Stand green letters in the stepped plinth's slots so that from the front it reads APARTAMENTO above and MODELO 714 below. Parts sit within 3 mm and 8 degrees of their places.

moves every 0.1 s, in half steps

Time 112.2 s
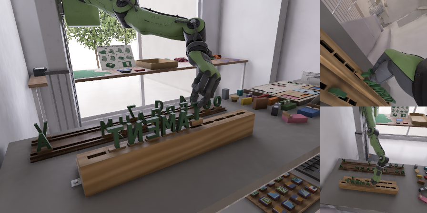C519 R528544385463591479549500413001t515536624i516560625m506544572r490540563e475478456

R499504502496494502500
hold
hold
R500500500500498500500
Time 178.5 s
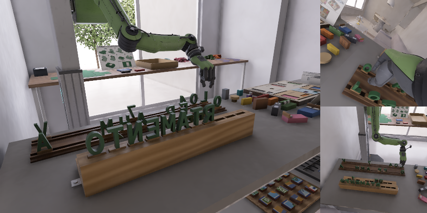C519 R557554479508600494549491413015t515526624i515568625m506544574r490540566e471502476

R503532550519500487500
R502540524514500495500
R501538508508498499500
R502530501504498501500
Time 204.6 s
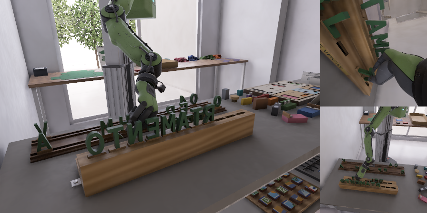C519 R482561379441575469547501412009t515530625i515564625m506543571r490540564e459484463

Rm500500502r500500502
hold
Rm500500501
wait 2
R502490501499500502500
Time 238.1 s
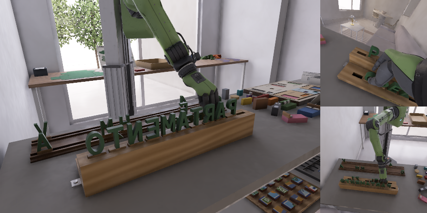C519 R544561414523597513549500413014t515526624i515567626m507543573r490540564e482455445

hold
Rm499500501
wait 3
R500496503e500496500
R500484503e500484500
R500470500e500472500
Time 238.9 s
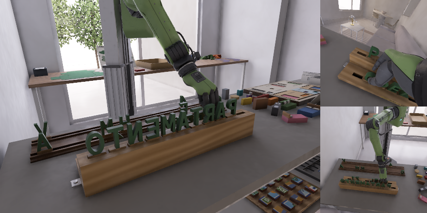C519 R544560414523597513549500413015t515526624i515568626m506543574r490540566e482454445

R500468500e500468500
R499478502e500480500
hold
hold
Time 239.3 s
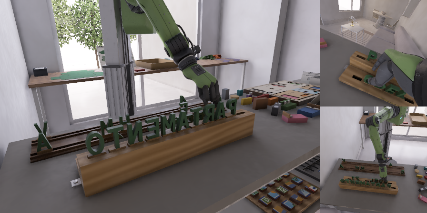C519 R544555414523597513549500413015t515526624i515568626m506543574r490540566e482449445

hold
hold
hold
R497496525492498494500
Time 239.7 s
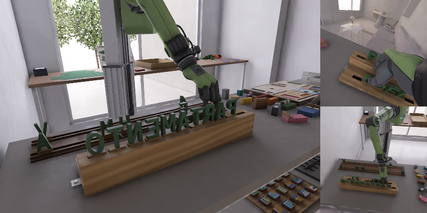C519 R544555414523597512549499413015t515526624i515568626m506543574r490540566e482449445

R493492550484498491500
R487492565481498491500
R482494571484500495500
R482498576486502499500
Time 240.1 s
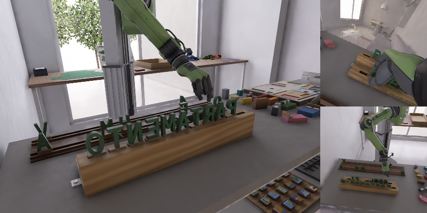C519 R541554428528596499549485414015t515526624i515568626m506543574r490540566e466458445

R479500576488502503500
R476502577491502506500
R475504578491504509500
R474504580495504511500
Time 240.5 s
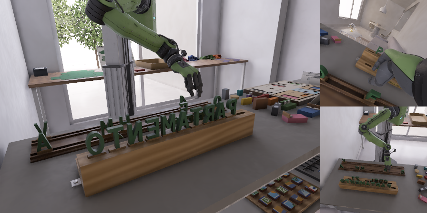C519 R536554443524597492548481414015t515526624i515568626m506543574r490540566e451475450

R475502581498504513500
R475504581500504517500
R474506580503504520500
R473510577506502522500
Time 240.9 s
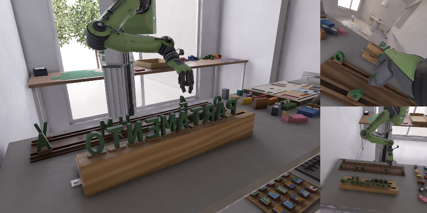C519 R530555462510599492547488413015t515526624i515568626m506543574r490540566e442498463

R476518569509500521500
R486530547509498514500
R493538522510498507500
R497538508508498503500
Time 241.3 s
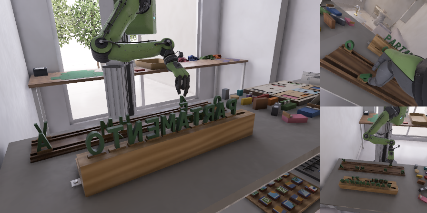C519 R526561471501600498549498413015t515526624i515568626m506543574r490540566e441512476

R499532502
hold
R500506500500500500500
hold
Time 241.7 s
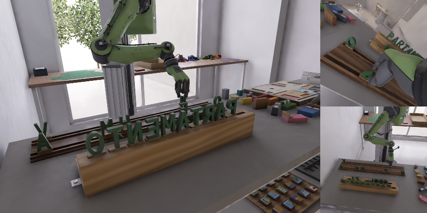C519 R526565471500600500549500413015t515526624i515568626m506543574r490540566e440513478

R500500500500500500500
Rt500504500i500494500
Rt500505500i500493500
Rt500505500i501492499
Rt500504500i501492499
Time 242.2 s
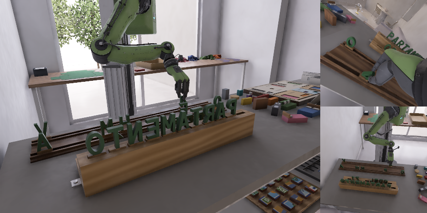C519 R526565471500600500549500413007t515531624i515561626m506543574r490540566e440513478

Rt500504500i501494500
Rt500504500i500496500
Rt500502499i500499499
Ri500498499m500500499r500500499
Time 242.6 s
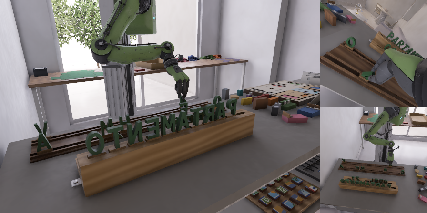C519 R526565471500600500549500413002t515533625i516557626m506543574r490540566e440513478

R500498500m500500498
R500484503497500500500m500500497r500500498
R499468504496500502500
R485460497492506507500
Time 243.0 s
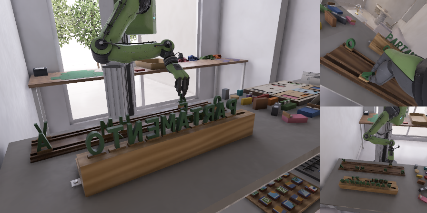C519 R526562471500600499549499413003t515533624i516557625m506544572r490540564e441512477

R467460488490512510500
R442466478487518515500
R422472468484522518500
R415480460482524521500
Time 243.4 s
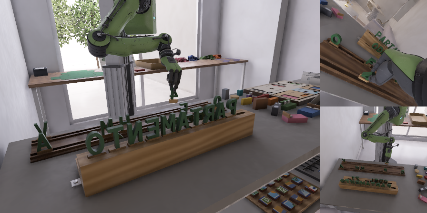C519 R514554466489599489538494408003t515533624i516557625m506543572r490540564e439503469

R415486457479524522500
R415490453479522522500
R415494450478520523500
R416500446476520522500
